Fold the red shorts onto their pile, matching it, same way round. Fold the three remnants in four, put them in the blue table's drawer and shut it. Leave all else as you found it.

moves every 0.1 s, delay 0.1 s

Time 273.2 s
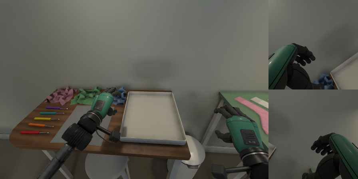C534 R575589322511562578509422561060t515509624i521584625m504584625r487585621l473587609e597595192 L480586349525565572480576439060t515491625i521416625m504416625r488415622l473416611e412603239 E514526

L504498493
L500501500500500499500
hold
hold
E498500
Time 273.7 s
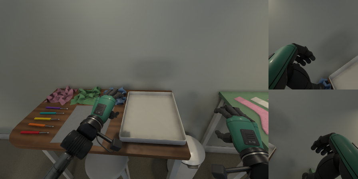C534 R575589322511562578509422561060t515509624i521584625m504584625r487585621l473587609e597595192 L482585345526562574480578441060t515491625i521416625m504416625r488415622l473416611e413603234 E514526

L500499500 E484506
E461515
E444522
E446522
hold
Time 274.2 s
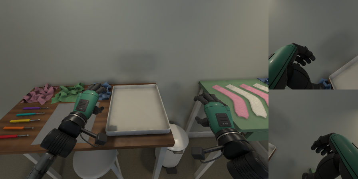C538 R559588333499562578499422562060t515509624i521584625m504584625r487585621l473587609e602594208 L464583341514562577489578439060t515491625i521416625m504416625r488415622l473416611e413602221 E505529

hold
hold
hold
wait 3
B501499499
B504493494
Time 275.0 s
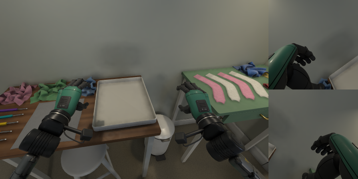C540 R549587338492562578494422562060t515509624i521584625m504584625r487585621l473587609e603593217 L454583338508562578494578438060t515491625i521416625m504416625r488415622l473416611e414601214 E500532

B508483486
B513472477
B517463469
B520456463
B523450458
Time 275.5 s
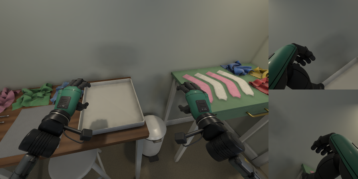C540 R549586338492562578494422562060t515509624i521584625m504584625r487585621l473587609e606593217 L454583338508562578495579438060t515491625i521416625m504416625r488415622l473416611e417601216 E500532

B525445454
B526441451
B526439450
B526440450
B526443452
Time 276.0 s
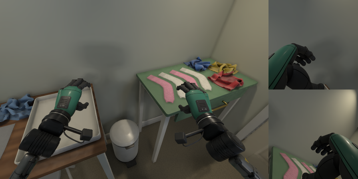C540 R549587338492562578494422562060t515509624i521584625m504584625r487585621l473587609e603593217 L454583338508562578494578438060t515491625i521416625m504416625r488415622l473416611e414601213 E500532

B524447455
B522452460
B519459466
B515468473
B511477480
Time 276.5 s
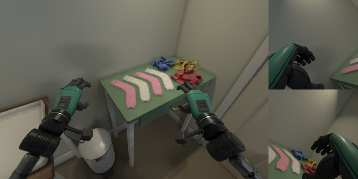C540 R549587338492562578494422562060t515509624i521584625m504584625r487585621l473587609e602593217 L454583338508562578494578438060t515491625i521416625m504416625r488415622l473416611e413601213 E500532

B506487488
B503495496
B505496499
B512493498
B519488495
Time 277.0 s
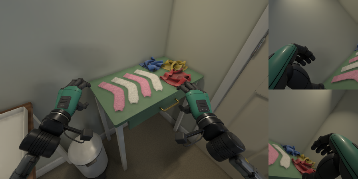C540 R549586338492562578494421562060t515509624i521584625m504584625r487585621l473587609e604593218 L454582338508562578495579438060t515491625i521416625m504416625r488415622l473416611e415601214 E500532

B525483493
B531478492
B536475492
B539474491
B541472489
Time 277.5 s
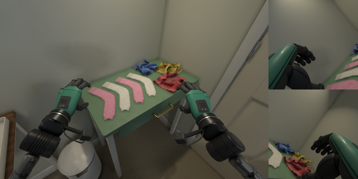C540 R549587338492562578494421562060t515509624i521584625m504584625r487585621l473587609e603593218 L454582338508562578494578438060t515491625i521416625m504416625r488415622l473416611e414601214 E500532

B543471488
B544470489
B543470489
B541471490
B538474490
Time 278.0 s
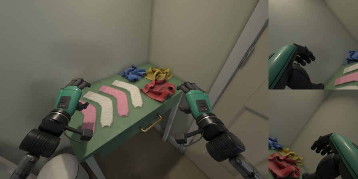C540 R549587338492562578494422562060t515509624i521584625m504584625r487585621l473587609e603593217 L454583338508562578494578438060t515491625i521416625m504416625r488415622l473416611e414601213 E500532

B535477491
B530480492
B525483494
B519487495
B512492497
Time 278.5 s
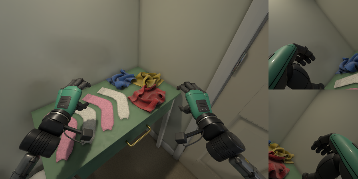C540 R549587338492562578494422562060t515509624i521584625m504584625r487585621l473587609e603593217 L454583338508562578494578438060t515491625i521416625m504416625r488415622l473416611e414601213 E500532

B505497499
hold
hold
hold
hold
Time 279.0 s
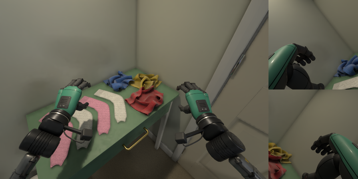C540 R549587338492562578494422562060t515509624i521584625m504584625r487585621l473587609e603593218 L454582338508562578494578438060t515491625i521416625m504416625r488415622l473416611e414601214 E500532

L505504517494498500500t500498500i500503500m500502500r500502500l499495499
L509508533488497500500t500496500i500505500m500505500r500505500l499501499
L511509540485496500500t500496500i500505500l499505499
L511510540485496501500t500496500i500505500m500505500r500505500
L512509539485496501500t500496500m500504500r500504500
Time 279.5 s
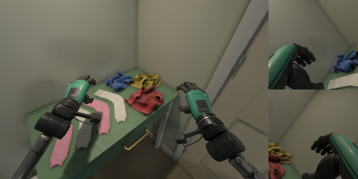C540 R549587338492562578494422562060t515509624i521584625m504584625r487585621l473587609e603593217 L457586349505573568497569427053t515488625i521420625m504419625r488419622l473418611e416603230 E500532

L512509539485496500500t500499500i500501500m500501500l500498499
L512509539486496500500t501491499i500504500m500502500l500499499
L512510539486497500500t500498500i500501500m500501500
L512510540486497500500t500494499i500503500m500503500
L511509537486496500500t500502500i500499500m499500500
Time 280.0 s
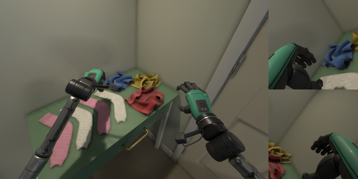C540 R549587338492562578494422562060t515509624i521584625m504584625r487585621l473587609e603593217 L463592369500589546502546411042t515481624i521425625m504423625r488423622l473420609e427598258 E500532

L507505522t500502500m500499500
L503501507497499501500m500499500
Li500499500
hold
hold
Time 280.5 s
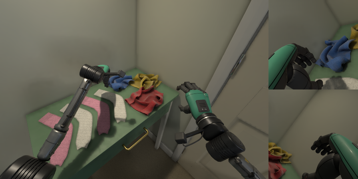C540 R549587338492562578494422562060t515509624i521584625m504584625r487585621l473587609e603593217 L466595379498594534505534406044t515483624i521424625m504423625r488423622l472420609e434592270 E500532

hold
B502500503
B510499510
B519497520
B527496528
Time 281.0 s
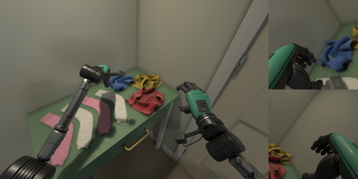C540 R549586338492562578494421561060t515509624i521584625m504584625r487585621l473587609e603593219 L466595380498594534505534406045t515483624i521423625m504423625r488423622l472420609e434593271 E500532

B530496531
B528496529
B521497522
B511499512
hold
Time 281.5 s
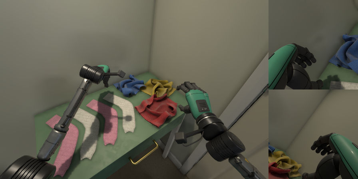C541 R549587338492562578494422562060t515509624i521584625m504584625r487585621l473587609e603593216 L466596379498594533505533406045t515483624i521423625m504423625r488423622l472420609e434592269 E500532

hold
hold
hold
hold
hold
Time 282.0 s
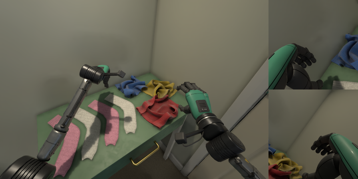C540 R549587338492562578494422562060t515509624i521584625m504584625r487585621l473587609e603593217 L466595379498594534505534406045t515483624i521423625m504423625r488423622l472420609e434592270 E500532

hold
R499500501500499500500i500499500r500499500l500499500 L500499498
R493502512497495499500t500506500i500494500m500494500r500494500l500494500 L500499495501501500500
R487504524493490497500t500512500i500488500m500488500r500488500l500488500 L500499490501502500500
R485505529491488496500t500512500i500488500m500488500r500488500l500488500 L500498488501503500500
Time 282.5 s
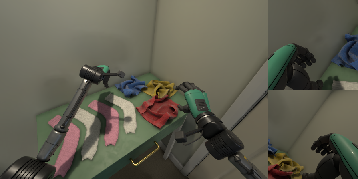C540 R548587340490563577492423563058t515510624i521583625m504583625r487584621l473585609e605592221 L466595378498594534505534406045t515483624i521423625m504423625r488423622l472420609e434593269 E500532

R485505529491488496500t500510500i500495500m500493500r500493500l499495500 L500498488501503500500
R484505528492488497500t500503500i500495500m500495500r500495500l500495500 L499498488501502500500
R484504528492487497500t500503500 L499497488501502500500
R485505529491487497500t500502499i500497500m500499500l500497500 L500498488501503500500
R485505530491488497500t501512497i500493499m500497499 L500498488501503500500
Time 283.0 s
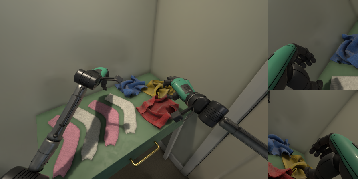C540 R539591355479575562472434570033t515522625i521570625m504570625r487571621l473573609e612580245 L466594372499593537500537407045t515483624i521423625m504423625r488423622l472420609e431596264 E500532

R484505529492488497500t500502500i500499500m500499500 L500498488501502500500
R484505529492487497500t500499501i500501500 L500498488501502500500
R484505529492487496500 L500498488501503499500
R485505529492489497500 L499497488501503499500
R486508525495493498500 L499498485501503500500
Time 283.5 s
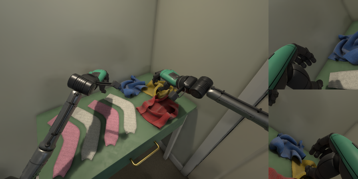C540 R531594371472586544452448571028t515526624i521569625m504569625r487570621l473572609e609565267 L466593365502592539496539408045t515483624i521423625m504423625r488423622l472420609e427598259 E500532

R488512521 L500497483501503500500
R490516519 L500497482501504500500
R491516520 L500497482501504500500
R490516520 L500497482502504500500
R490516520 L500497482502504500500
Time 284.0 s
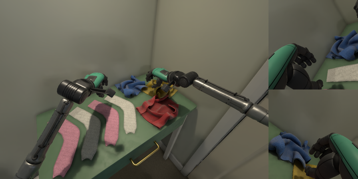C540 R525601382471588538447452570029t515525625i521569625m504569625r487570621l473572609e598564279 L466591357504591541491541409045t515483624i521423625m504423625r488423622l472420609e423600252 E500532

R491516520 L499497482502503500500
R492514519e476503512 L500497483501503500500
R495508511e485501508 L500498490
R498503504e495500502 L500499497500501500500
hold
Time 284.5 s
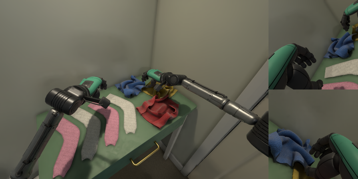C540 R520609393471588538447452570029t515525625i521569625m504569625r487570621l473572609e586565285 L466590348507590543485544411045t515483624i521423625m504423625r488423622l472420609e419601245 E500532

hold
R499506500
R497513501
R496516501
R497514502
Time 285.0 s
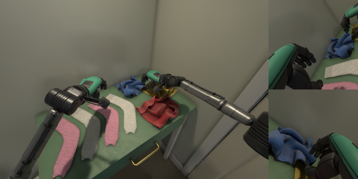C540 R519612393471588538447452570029t515525625i521569625m504569625r487570621l473572609e584567285 L466590348507590543485544411045t515483624i521423625m504423625r488423622l472420609e419601245 E500532

R497511503
R498509504
R498505503
R498502502
hold
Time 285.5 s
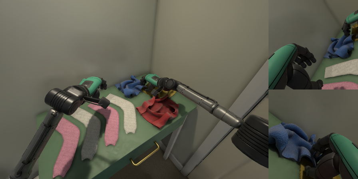C540 R518618394471588538447452570029t515525625i521569625m504569625r487570621l473572609e579570286 L466590348507590543485544411045t515483624i521423625m504423625r488423622l472420609e419601245 E500532

hold
hold
R500499501t500506500i500495500m500495500r500496500l500495500
R499499502
R498499502m500495500r500495500l500495500
R498499502t500505500i500495500m500495500r500495500l500495500
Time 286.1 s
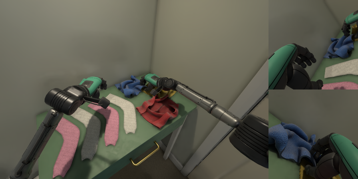C540 R518618395471588538447452570022t515529625i521566625m504565625r487567621l473568609e578570286 L466590348507590543485544411045t515483624i521423625m504423625r488423622l472420609e419601245 E500532

Rt500505500i500495500m500495500l500495500
R499500501t500505500i500495500m500495500r500495500l500495500
R499500502t500505500i500495500m500495500r500495500l500495500
Rt500505500i500495500m500495500l500495500
Rt499505500i500495500m500495500r500495500l500495500
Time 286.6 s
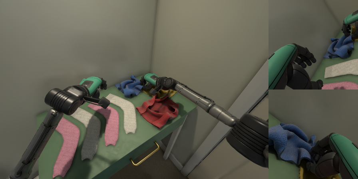C540 R517618396471588538447452570008t516536625i521559625m504558625r487560621l473561609e576570287 L466590348507590543485544411045t515483624i521423625m504423625r488423622l472420609e419601245 E500532

R499500500t499505500i500495500m500495500r500495500l500495500
Rt500505500i500495500m500495500r500495500l500495500
R500499500t501507498i500497499m500498499r500495500
Rt502519492i499490496m500495497
Rt504532483i498483491m501492495
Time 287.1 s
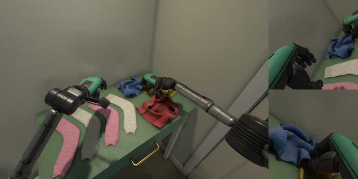C540 R517618396471588538447452570000t515542625i521553626m504551625r487553622l473554609e576570287 L466590348507590543485544411045t515483624i521423625m504423625r488423622l472420609e419601245 E500532

R500500500t503524488i498486494m501494497
Rt502514495i498490497m501496499
Rt501503499i498496499m500499500
R500499500t501499500i500497499m499500500
R500495499i501498499m499500500
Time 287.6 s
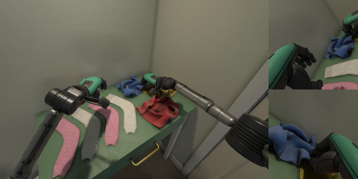C540 R517618397471588538447452570000t514547623i521554626m504551625r487551621l473553609e576570287 L466590348507590543485544411045t515483624i521423625m504423625r488423622l472420609e419601245 E500532

R501491498t500501499
R501488499
R501486499
R500482499
R500481499e509488502
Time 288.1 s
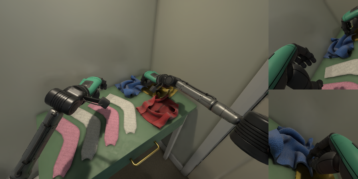C540 R517613396471588538447452570000t514545623i522554626m503551625r487551621l473553609e579568287 L466590348507590543485544411045t515483624i521423625m504423625r488423622l472420609e419601245 E500532

R499487500e505491502
Ri499498499e502497501
Rm501499500
hold
R502499499
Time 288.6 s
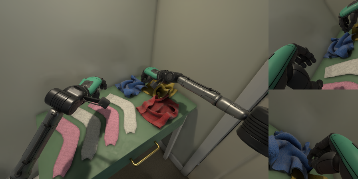C540 R517608396471588538447452570000t514545623i522554626m504551625r487551621l473553609e581564288 L466590348507590543485543411045t515483624i521423625m504423625r488423622l472420609e419601245 E500532

R512498495499502500500
R523497491499504499500
R529496490499505499500
R529496489498505499500
R528497489497505499500
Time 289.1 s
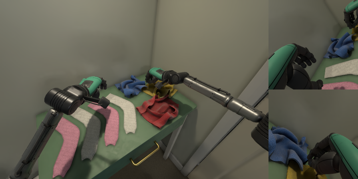C540 R525607393474589539450453573000t514544623i522554626m504551625r487551621l473553609e589563285 L466590348507590543485544411045t515483624i521423625m504423625r488423622l472420609e419601245 E500532

R526499490498505499500
R517507494499503499500
R508516497e502501497
R504519499
R503519499
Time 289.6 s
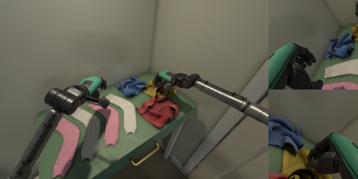C540 R536610389478590538454456578000t514544623i522554626m504551625r487551621l473553609e597563280 L466590348507590543485544411045t515483624i521423625m504423625r488423622l472420609e418601245 E500532

R503521498
R504519499
R502511500
R500503500
hold
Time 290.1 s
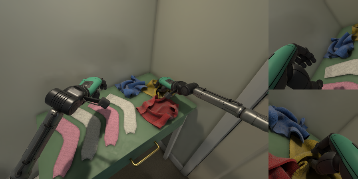C540 R538619389478590538454457577000t514544623i522554626m504551625r487551621l473553609e596565279 L466590348507590543485544411045t515483624i521423625m504423625r488423622l472420609e418601245 E500532

hold
hold
R499492497
R499484495
R499480494
R498481493
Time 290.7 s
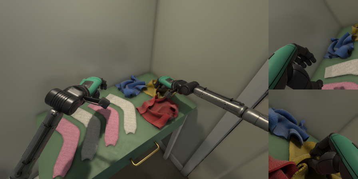C540 R538616388478590538454456577000t514544623i522554626m504551625r487551621l473553609e597565279 L466590348507590543485544411045t515483624i521423625m504423625r488423622l472420609e419601245 E500532

R497482493
R497483491500501500500
R491490479500503500500
R486497466500506500500
R482500459500508501500
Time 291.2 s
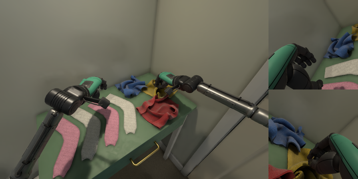C540 R535608382479590538456457578000t514544623i522554626m504551625r487551621l473553609e602565274 L466590348507590543485544411045t515483624i521423625m504423625r488423622l472420609e419601245 E500532

R482499458500509501500
R481500457500509500500
R481501457500509500500e501517483
R486506469500506500500e499512488
R493514485
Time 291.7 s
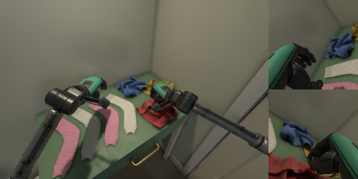C540 R526607359485590541469456584000t514544623i522554626m504551625r487551621l473553609e605577262 L466590348507590543485544411045t515483624i521423625m504423625r488423622l472420609e419601245 E500532

R495519494
R495520496
R496520496
R497519495
R497512496
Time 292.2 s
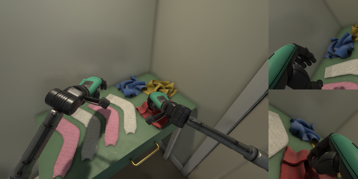C540 R523617354486590541471456585000t514544623i522554626m504551625r487551621l473553609e603582259 L466590348507590543485544411045t515483624i521423625m504423625r488423622l472420609e419601245 E500532

hold
R500501500
hold
hold
R500495499t500497500i500502500m500504500r500504501l499504501 L498499498502500499500
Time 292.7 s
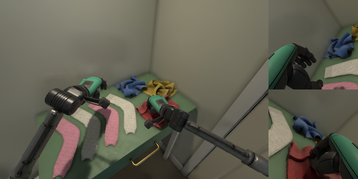C540 R522620353486590541470456585000t514544623i522554626m504551625r487551621l473553609e602584258 L466590348507590543485544411045t515483624i521423625m504423625r488423622l472420609e419601245 E500532

R500490499t500484501i501513501m499515501r500513501l498513501 L496498496504500499500
R500487499t500474501i500524502m500520501r500523500l498521500 L496497495505499500500
R500486499t500475501i500519500m500521500l501520499 L496497495505499500500
R501486500i499513499m500514499r501511499l501513499 L496497495505499499500
R501486500r500507500l502507499 L495498495505499499500
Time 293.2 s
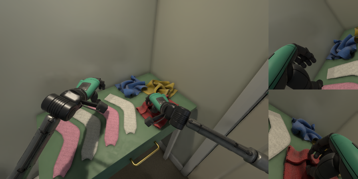C540 R522615353486590541470456585034t514523624i522573627m504570626r487571622l471572610e603582258 L465589346508587549486550414045t515483624i521423625m504423625r488423622l472420609e417602240 E500532

R500487499t501499500i499502499r500504500 L495498495505499499500
R501487499 L495497495505499500500
R511481493505503501500l500501500e512493492 L494496494506499500500
R523474485511506502500 L492496492508499499500
R530472481514507503500 L491495491510499499500
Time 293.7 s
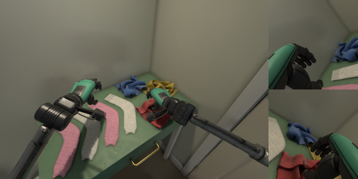C540 R524607351486589544472454584045t515517624i521577625m504577625r487577622l473579609e606579258 L462587344508581558488558419045t515483624i521423625m504423625r488423622l472420609e416602232 E500532

R531472480514507504500 L491494490510499499500
R531472481514508504500 L491496490510499498500
R531472482515508503500 L491496491510498498500
R531472482515508503500 L491496492509498499500
R530473482514507503500e519475475 L492496492509498499500
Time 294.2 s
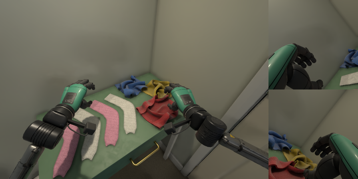C540 R541591342489573568487431572045t515517624i521577625m504577625r487577622l473579609e618574240 L457584339508569572492572431045t515483624i521423625m504423625r488423622l472420609e417603218 E500532

R520482488510505502500e513480486 L494497494507499499500
R507493495e504492495
R501499500
hold
hold
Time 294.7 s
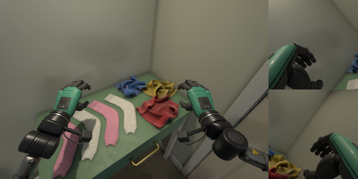C540 R549583337492562578494422562045t515517624i521577625m504577625r487577622l473579609e623566233 L454583337508562578494579439045t515483624i521423625m504423625r488423622l472420609e419603212 E500532

hold
B498500498
B492500491
B482500479
B472501466
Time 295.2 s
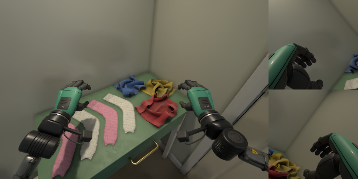C541 R549583337492562578494422562045t515517624i521577625m504577625r487577622l473579609e623566234 L454583337508562578494578438045t515483624i521423625m504423625r488423622l472420609e419603211 E500532

B462501454
B453502444
B447502436
B442503431
B439504427
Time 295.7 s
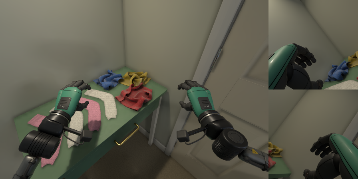C540 R549583337492562578494422562045t515517624i521577625m504577625r487577622l473579609e622566240 L454583337508562578494578438045t515483624i521423625m504423625r488423622l472420609e419603212 E500532

B437504424
B438504424
B440504428
B444503433
B450502439
